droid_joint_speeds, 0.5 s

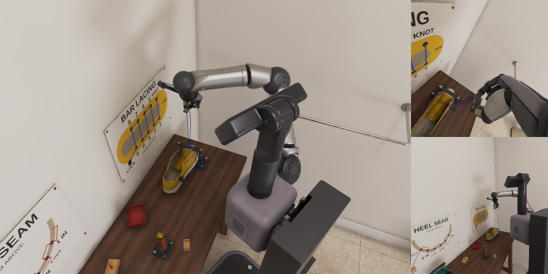R joints 147 30 59 98 112 102 -48, 460 -110 372, 10 19 -98, 22 -96 -17, 0, tips 15 34 91, 16 41 91, 5 38 53, -8 36 47. Torso joints 746. Base. Camera -161 426 1098, 48 -49 -73, -71 -71 0

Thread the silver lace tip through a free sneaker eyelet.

[0.00, 0.00, 0.00, 0.00, 0.00, 0.00, 0.00, 1.00, 0.000, 0.000, 0.000, 0.000, 0.000, 0.000, 0.000, 0.000, 0.000, 0.000, 0.000, 0.000, 0.000, 0.000, 0.000, 0.000]
